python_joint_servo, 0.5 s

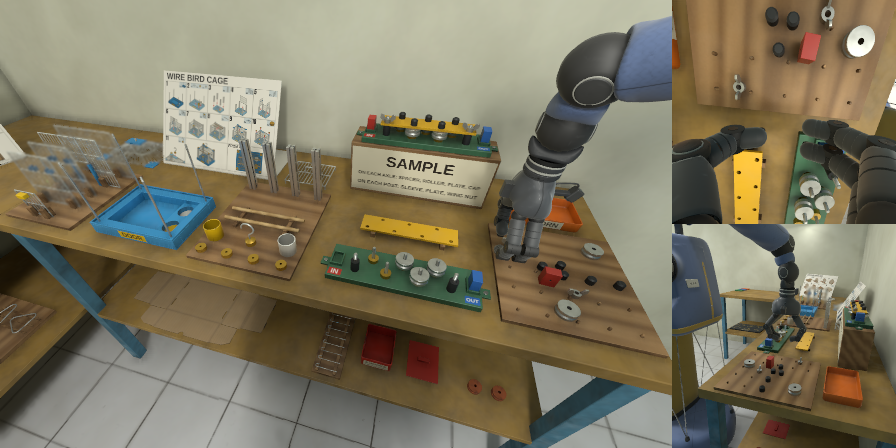R joints 125 31 -125 115 -63 20 -18, 695 -147 71, -1 1 -100, -99 -14 1, 40, tips 0 -32 159, 15 30 160, -15 31 160. Torso joints 581. Camera 134 25 544, 69 27 -67, 36 -93 0
arm.servo_j([2.177, 0.540, -2.187, 2.004, -1.100, 0.358, -0.320])
arm.gripper.move(0.040)
arm.move_thumb(0.000, -0.032, 0.159)
arm.move_index(0.015, 0.030, 0.160)
arm.move_middle(-0.015, 0.031, 0.160)
torso.move(0.581)

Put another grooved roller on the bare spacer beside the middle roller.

arm.servo_j([2.162, 0.673, -2.239, 1.836, -1.185, 0.365, -0.602])
arm.gripper.move(0.039)
arm.move_index(0.015, 0.031, 0.160)
